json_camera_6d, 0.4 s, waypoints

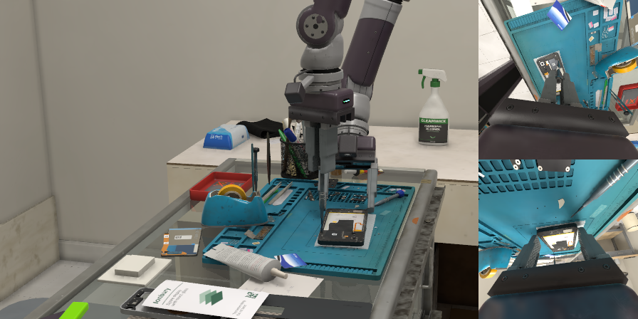R 192 78 1427, -9 93 -36, 98 2 -19, 74. L 133 7 1286, 4 96 26, -74 -15 66, 14. Base. Camera 486, -3 -96 -26
{"right": {"position": [0.192, 0.078, 1.427], "rotation": [0.169, 0.368, 0.914, 0.982, 0.022, -0.190], "gripper": 0.074}, "left": {"position": [0.133, 0.007, 1.286], "rotation": [-0.676, 0.218, -0.704, -0.736, -0.151, 0.660], "gripper": 0.014}, "base": [0.000, 0.000, 0.000]}

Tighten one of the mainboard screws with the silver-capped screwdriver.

{"right": {"position": [0.193, 0.080, 1.428], "rotation": [0.169, 0.366, 0.915, 0.981, 0.022, -0.190], "gripper": 0.068}, "left": {"position": [0.133, 0.007, 1.286], "rotation": [0.170, 0.248, -0.954, -0.985, 0.082, -0.154], "gripper": 0.000}, "base": [0.000, 0.000, 0.000]}
